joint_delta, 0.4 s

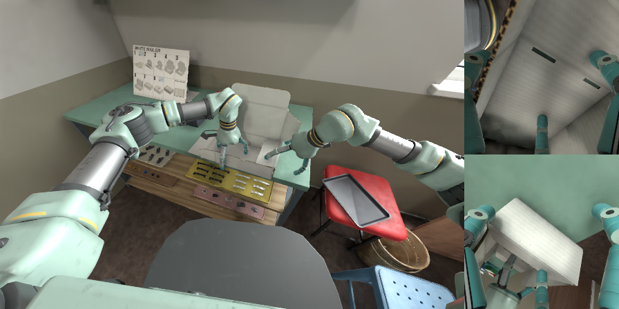R joints 76 46 -73 112 -129 86 51, 530 -143 58, 31 36 -88, -94 25 -23, 131, tips 0 -71 148, 65 37 147, -64 38 146. L joints 85 19 -88 81 -130 108 73, 559 75 15, 2 -1 -100, 69 72 1, 130, tips 0 72 147, 64 -37 147, -64 -35 146. Torso joints 257. Base. Head 7 46. Camera 102 8 494, 69 8 -72, 12 -99 0

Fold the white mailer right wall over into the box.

R547439463409587619451498t500497499i500500500m505497502 L497496498486506502491501t500501500i497501501m499498500 B500500500
